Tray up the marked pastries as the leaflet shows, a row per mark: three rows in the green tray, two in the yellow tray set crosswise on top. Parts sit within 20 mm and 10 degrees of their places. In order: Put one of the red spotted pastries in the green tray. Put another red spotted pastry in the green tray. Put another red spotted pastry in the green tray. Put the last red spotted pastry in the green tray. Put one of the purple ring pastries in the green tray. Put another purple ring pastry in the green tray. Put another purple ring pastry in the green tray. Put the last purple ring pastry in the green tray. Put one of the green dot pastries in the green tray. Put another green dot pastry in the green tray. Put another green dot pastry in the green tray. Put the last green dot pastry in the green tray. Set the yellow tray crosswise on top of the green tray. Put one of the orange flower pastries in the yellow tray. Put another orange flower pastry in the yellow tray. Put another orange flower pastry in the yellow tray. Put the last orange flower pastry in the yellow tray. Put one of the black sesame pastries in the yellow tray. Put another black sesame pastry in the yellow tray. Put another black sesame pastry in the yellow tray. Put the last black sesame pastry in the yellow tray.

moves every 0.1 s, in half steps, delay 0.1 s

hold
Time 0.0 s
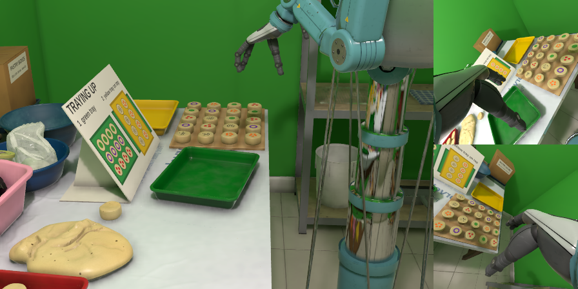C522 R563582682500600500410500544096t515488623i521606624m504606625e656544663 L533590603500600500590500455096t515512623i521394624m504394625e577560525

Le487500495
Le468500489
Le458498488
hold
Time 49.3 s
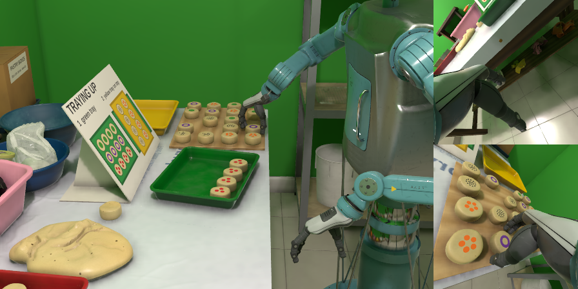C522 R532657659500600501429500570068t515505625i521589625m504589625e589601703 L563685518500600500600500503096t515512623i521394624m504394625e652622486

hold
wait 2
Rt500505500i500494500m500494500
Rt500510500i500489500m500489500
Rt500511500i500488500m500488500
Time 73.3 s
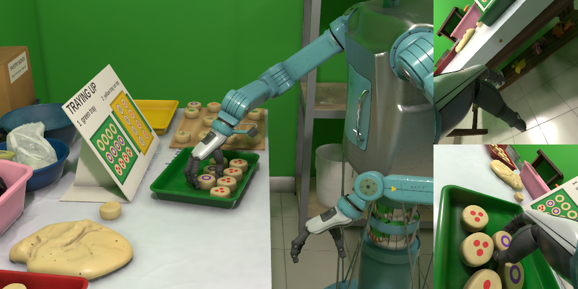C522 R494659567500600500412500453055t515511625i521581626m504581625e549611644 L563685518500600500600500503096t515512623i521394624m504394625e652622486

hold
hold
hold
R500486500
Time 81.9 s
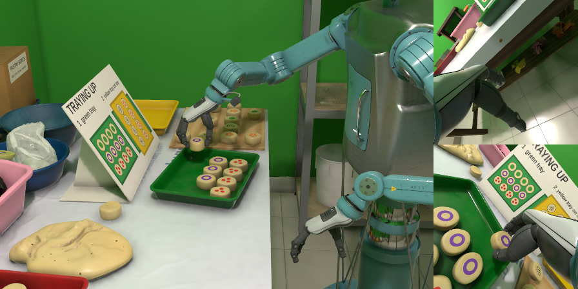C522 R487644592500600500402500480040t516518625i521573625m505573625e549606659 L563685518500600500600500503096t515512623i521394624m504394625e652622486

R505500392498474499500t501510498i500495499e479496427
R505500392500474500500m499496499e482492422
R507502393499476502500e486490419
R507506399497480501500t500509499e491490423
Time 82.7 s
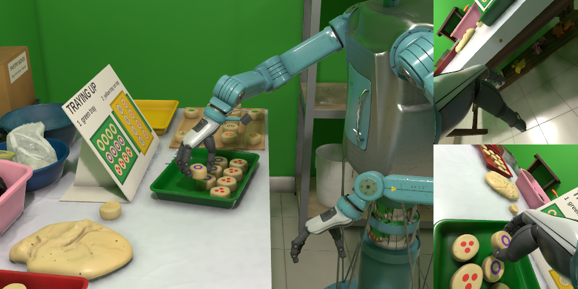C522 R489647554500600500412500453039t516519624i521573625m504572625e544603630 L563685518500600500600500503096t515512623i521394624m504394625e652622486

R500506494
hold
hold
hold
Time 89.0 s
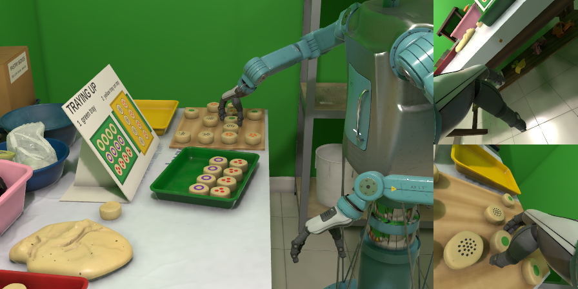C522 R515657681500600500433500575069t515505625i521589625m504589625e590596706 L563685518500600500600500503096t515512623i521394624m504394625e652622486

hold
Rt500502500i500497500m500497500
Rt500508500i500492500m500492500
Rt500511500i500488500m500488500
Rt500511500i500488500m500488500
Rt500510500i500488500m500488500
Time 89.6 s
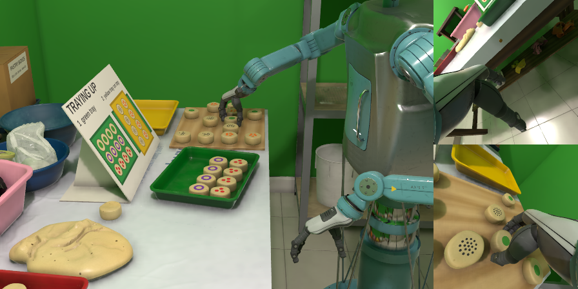C522 R515657681500600500433500575051t515513625i521579625m504579626e590596706 L563685518500600500600500503096t515512623i521394624m504394625e652622486

Rt500500499i500499500m500500499
Rt500505499i500499499m500501499
Rt500510499i500498499m500501499
R500496500t500508499i500496499m500499499
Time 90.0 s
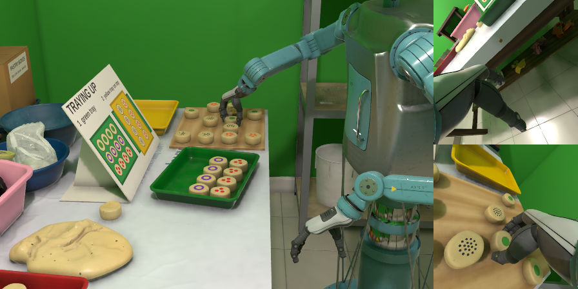C522 R515657681500600500433500575048t515515624i521577625m504578625e590596706 L563685518500600500600500503096t515512623i521394624m504394625e652622486

R500474500t500509499i500493499m500495499
R499452496500498500500
R490442473500486500500i499493499
R482446447500472500500m500496500
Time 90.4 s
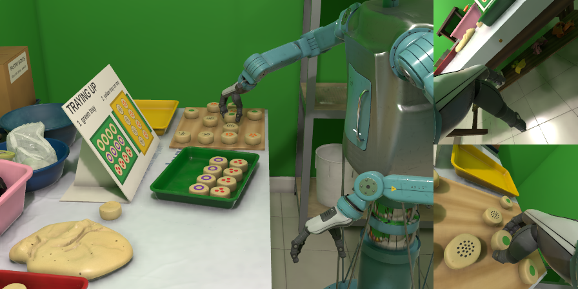C522 R514649679499600500430500572045t515516624i521575625m504576625e589593707 L563685518500600500600500503096t515512623i521394624m504394625e652622486

R476466428500464500500e470506488
R474486421500464500500
R474496421500464500500
R474500423500464500500t501509499i500494499m500497499
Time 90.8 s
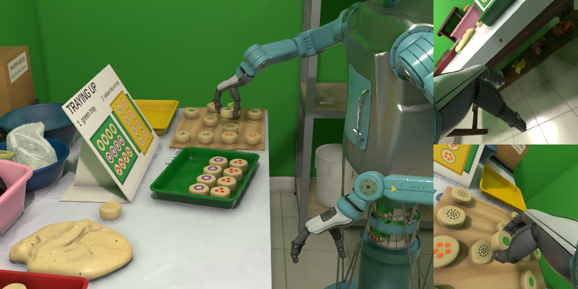C522 R509644665500600500416500554044t515516624i521575625m504575625e582597703 L563685518500600500600500503096t515512623i521394624m504394625e652622486

R475502426500462500500
R476500428500462500500
R477500431500464500500
R477500431498464499500
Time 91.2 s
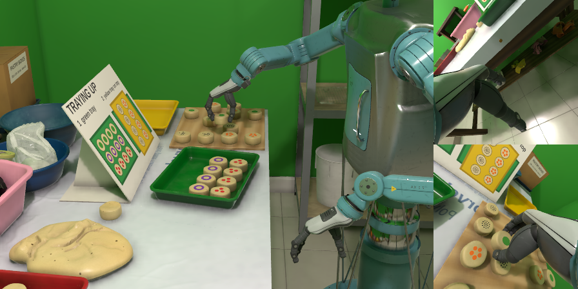C522 R503644648500600501403500525042t516517624i521574625m504574625e576602696 L563685518500600500600500503096t515512623i521394624m504394625e652622486

R477498431498464499500
R477498431500462500500
R478500429499462502500
R476500428499464502500t500509499i500494500m500496500e466504469
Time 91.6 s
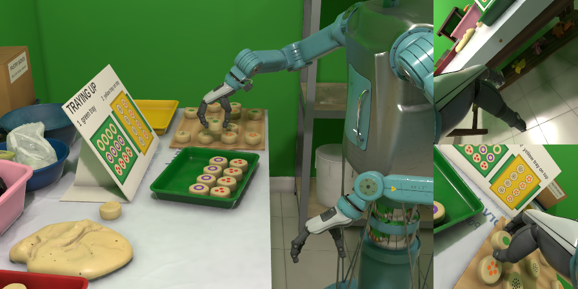C522 R499644634500600501400500501042t516517624i521574625m504574625e569604690 L563685518500600500600500503096t515512623i521394624m504394625e652622486

R477500426498464499500e461502465
R475500426498464499500e461502461
R474502421500464500500
R473502419499464502500
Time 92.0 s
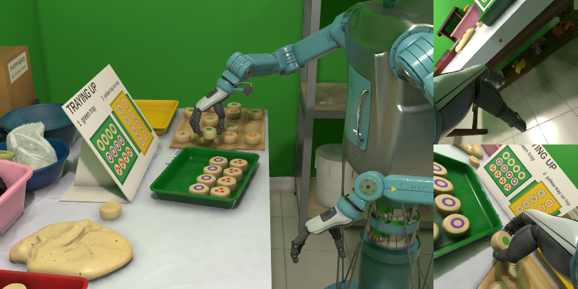C522 R494644618500600500403500474041t516517624i521573625m504573626e560605681 L563685518500600500600500503096t515512623i521394624m504394625e652622486

R475506424499468502500
R478510435500474500500
R486512455500484500500
R493510472
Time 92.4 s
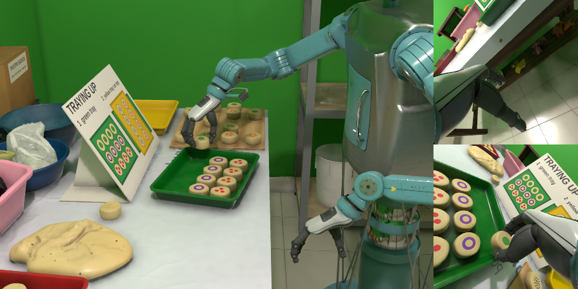C522 R488646602500600501412500453040t516518624i521573625m504573626e554606671 L563685518500600500600500503096t515512623i521394624m504394625e652622486

R498508489
hold
R500500500
hold
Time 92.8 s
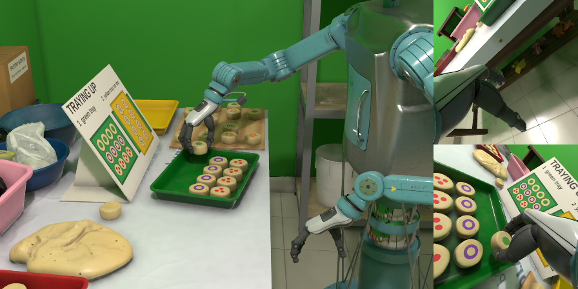C522 R488647601500600500412500453040t515518624i521573625m504573626e554606670 L563685518500600500600500503096t515512623i521394624m504394625e652622486

R500504500
R500532500
R500560500
R499556502
R499534502
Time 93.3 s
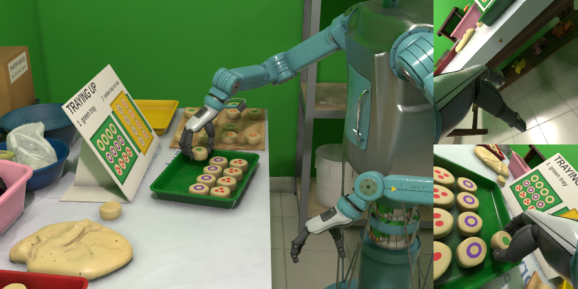C522 R488657601500600500412500453040t515518624i521573625m504573626e556610669 L563685518500600500600500503096t515512623i521394624m504394625e652622486

R500514500
hold
hold
hold
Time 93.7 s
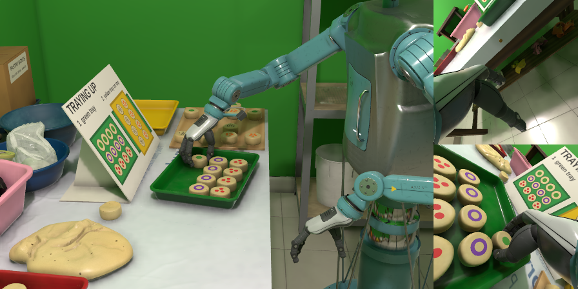C522 R488659601500600500412500453040t515518624i521573625m504573626e556610668 L563685518500600500600500503096t515512623i521394624m504394625e652622486

R500500500t500504500i500497500m500499500
Rt500499500i500499500m500499500
Ri500501500m500501500
Rt500499500i500502500m500502500
Rt500499500i500503500m500503500
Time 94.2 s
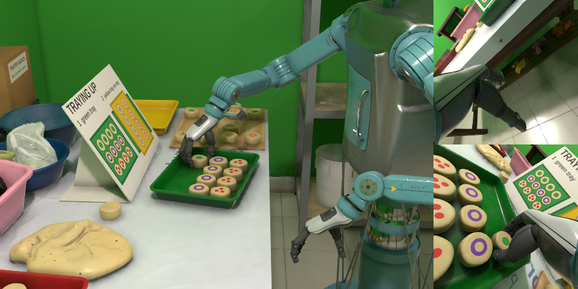C522 R488659601500600500412500453044t515516624i521575626m504575626e556610668 L563685518500600500600500503096t515512623i521394624m504394625e652622486

Rt500498500i500503500m500503500
Rt500491500i500509500m500509500
Rt500491500i500510500m500510500
Rt500494500
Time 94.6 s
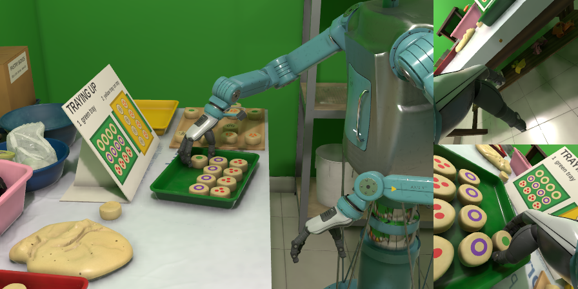C522 R488659601500600500412500453060t515508624i521583626m504583626e556610668 L563685518500600500600500503096t515512623i521394624m504394625e652622486

Rt500499500
hold
hold
R500486500m500501499
R500462500
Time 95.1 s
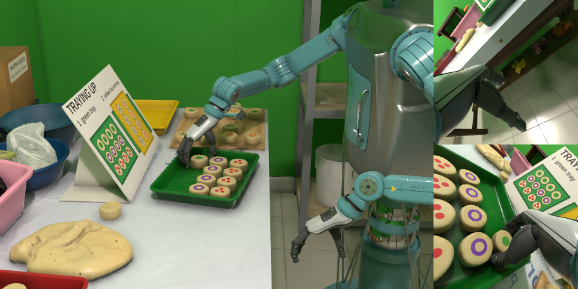C522 R488656601500600500412500453064t515507624i521586626m504586625e556610669 L563685518500600500600500503096t515512623i521394624m504394625e652622486

R502438505500508500500
R507420515500520500500e490472518
R513420530500530500500
R522438546500534500500
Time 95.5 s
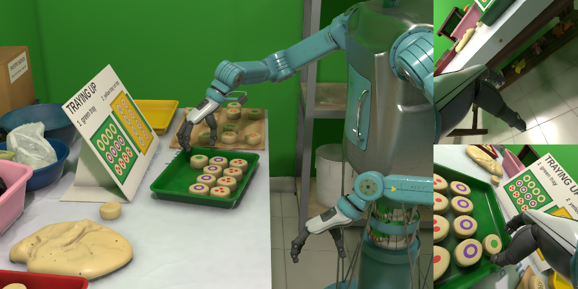C522 R490641605499600500405499468064t515507624i521586626m504587625e554605672 L563685518500600500600500503096t515512623i521394624m504394625e652622486

R530460559500536500500
R534478567501538498500
R534490569501538498500
R532498568501538498500
